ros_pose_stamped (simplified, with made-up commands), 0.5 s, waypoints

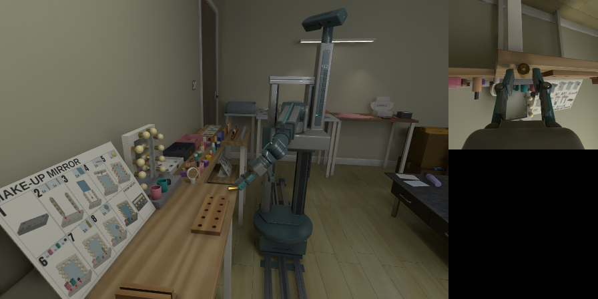R 629 -272 27, 29 -68 -67, 92 39 0, 34. Base. Camera 1605 -189 492, -94 -15 -29, -16 99 1
pose: {position: {x: 0.6290, y: -0.2725, z: 0.0266}, orientation: {x: 0.507, y: 0.760, z: -0.224, w: 0.340}}
gripper: {position: 0.0340}
base: {forward: 0.0000, left: 0.0000, turn_left: 0.000}

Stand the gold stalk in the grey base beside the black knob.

pose: {position: {x: 0.6301, y: -0.2744, z: 0.0216}, orientation: {x: 0.507, y: 0.762, z: -0.224, w: 0.336}}
gripper: {position: 0.0000}
